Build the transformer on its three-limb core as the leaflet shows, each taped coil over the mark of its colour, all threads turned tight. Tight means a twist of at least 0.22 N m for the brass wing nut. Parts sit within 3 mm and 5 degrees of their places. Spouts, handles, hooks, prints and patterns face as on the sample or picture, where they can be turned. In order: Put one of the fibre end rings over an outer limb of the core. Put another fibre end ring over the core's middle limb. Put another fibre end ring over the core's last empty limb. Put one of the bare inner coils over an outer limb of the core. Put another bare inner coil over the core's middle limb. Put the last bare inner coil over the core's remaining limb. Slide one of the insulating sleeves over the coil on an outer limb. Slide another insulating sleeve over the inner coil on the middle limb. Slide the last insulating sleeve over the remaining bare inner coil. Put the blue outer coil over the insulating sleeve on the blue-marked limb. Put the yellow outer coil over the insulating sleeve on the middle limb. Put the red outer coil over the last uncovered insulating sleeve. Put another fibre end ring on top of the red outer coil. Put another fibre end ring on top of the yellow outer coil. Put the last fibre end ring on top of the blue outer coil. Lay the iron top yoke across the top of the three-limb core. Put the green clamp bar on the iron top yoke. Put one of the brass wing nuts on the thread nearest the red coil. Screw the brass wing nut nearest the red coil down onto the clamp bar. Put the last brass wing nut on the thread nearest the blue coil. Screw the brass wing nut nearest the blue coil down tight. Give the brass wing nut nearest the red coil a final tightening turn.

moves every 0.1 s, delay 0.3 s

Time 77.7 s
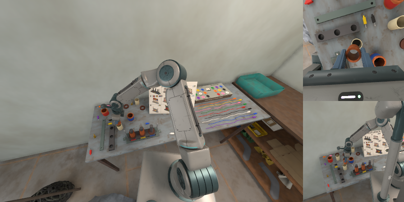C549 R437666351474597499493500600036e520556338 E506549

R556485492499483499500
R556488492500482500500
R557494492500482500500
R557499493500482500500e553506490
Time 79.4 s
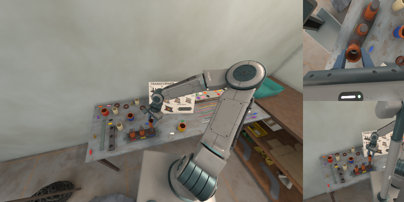C549 R498658343481597483433500574036e578553327 E506549

R500517500
R500526500
R500533501
R500535500e491518518
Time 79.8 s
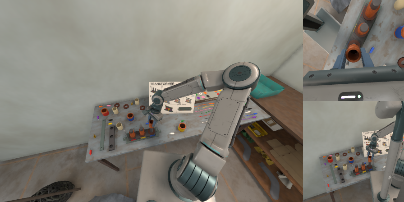C549 R498663343480596482432500574036e578556330 E506549

R500531500e491517516
R500524500e493513512
R500516500
R501507500
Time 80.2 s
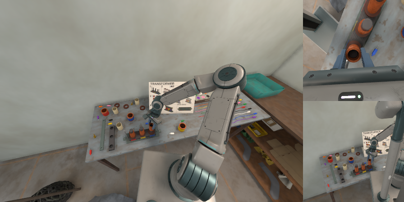C549 R498675343480596481432500574036e574561336 E506549

hold
hold
R500499500
hold
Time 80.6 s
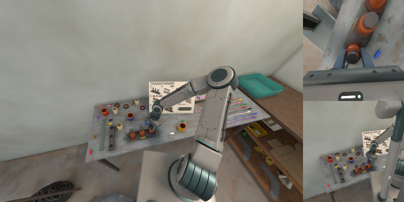C549 R498682343480596482433500574036e572565340 E506549

R500500500500500500527
hold
hold
hold
R500497500
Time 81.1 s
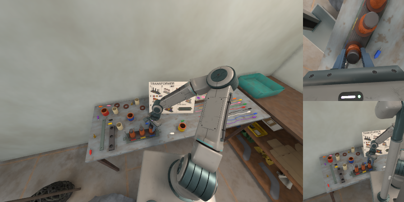C549 R498682343480596482433500574038e572565340 E506549

R500490500
R500479500
R499467500
R492461501501503499500
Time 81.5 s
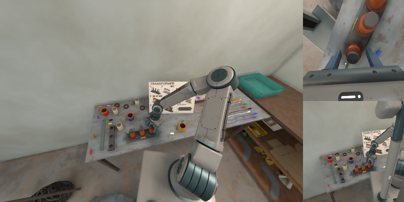C549 R498682343480596482433500574063e572565340 E506549

R480461503502507498500
R466471506502511497500
R454486509503515496500e455486505
R448497510503517495500e444491510
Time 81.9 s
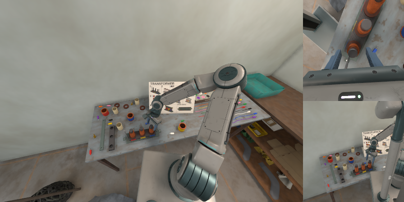C549 R497670343480597483433500575063e574558334 E506549

R446501509503518495500e439494510
R447502509503518495500
R448503509503518495500
R449506510503517495500
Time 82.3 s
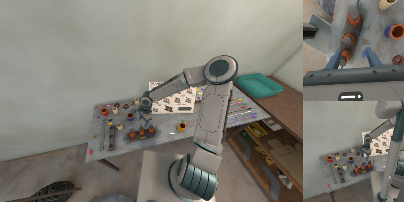C549 R480663346483598490449500586063e557551334 E506549

R450512509502517495500
R452520508501517495500
R455528508501516495500
R459530507501514495500e451531508
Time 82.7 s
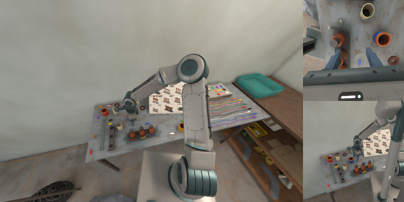C549 R460665350489599497471500596063e534552337 E506549

R463529506501513496500e457532506
R471523505501510497500
R479517504501507498500
R488509502500504499500
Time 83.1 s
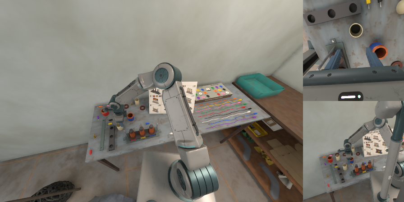C549 R441675353497600499493500600063e512562340 E506549

hold
hold
hold
R500500500
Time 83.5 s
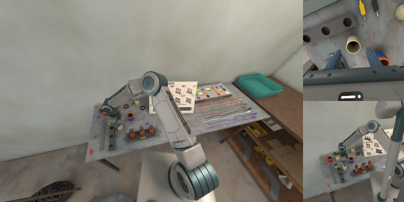C549 R432682355500600500504500600063e501570341 E506549

hold
R500500500500502500500
R501500500500504500500
R500501500500508500500
R500503499500511500500
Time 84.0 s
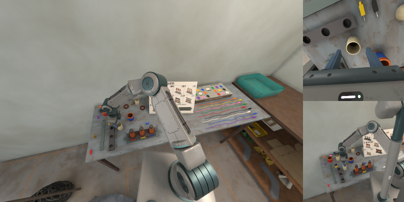C549 R432682355500600500504500600063e501571341 E506549

R500506499500514500500
R501510499500515500500
R501518500500511500500
R500523500500506500500
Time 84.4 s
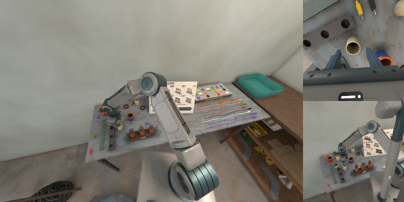C549 R432683355500600500514500599063e500570340 E506549

R500522500500502500500
R500516500
R501509500
R500503500
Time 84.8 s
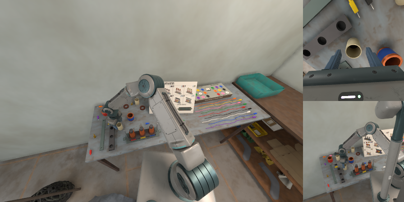C549 R432689355500600500529500596063e497573340 E506549

hold
hold
R500499500500500500475
hold
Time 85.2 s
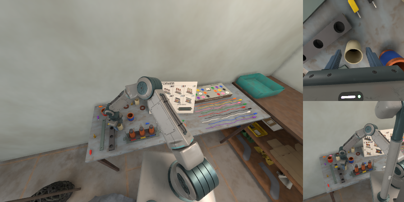C549 R432694355500600500530500595063e496576341 E506549

hold
hold
R501496499
R501489499500501500495
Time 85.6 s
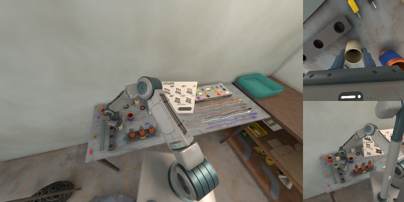C549 R432694355500600500530500595042e496576341 E506549

R505477497500502500500
R510465493500503500500e517472493
R518456488500504500500e524463489
R523451485500505500500e527458484
R526450483500506500500e529456480
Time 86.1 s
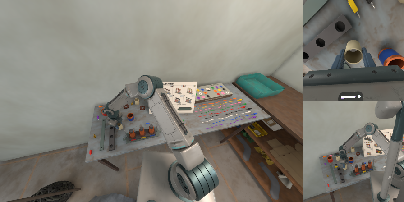C549 R432689354500600500531500595042e497572340 E506549

R527449482500507500500
R529451481500507499500
R531454480499507499500
R533468478499508499500
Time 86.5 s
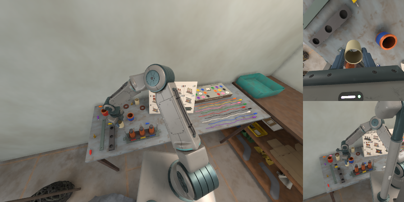C549 R440671349500600501537500593042e507556334 E506549

R535491477499509500500
R531509480499508500500
R521516486500505500500
R511512493500503500500
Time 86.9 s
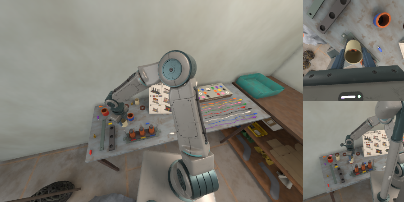C549 R452653341500600501546499589042e519540322 E506549

R504507497
hold
hold
hold
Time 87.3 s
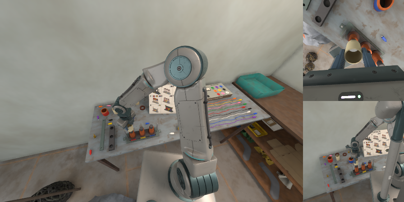C549 R462657335500600500554500584042e522536318 E506549

R500505500
R500510500
R500517500
R499519500
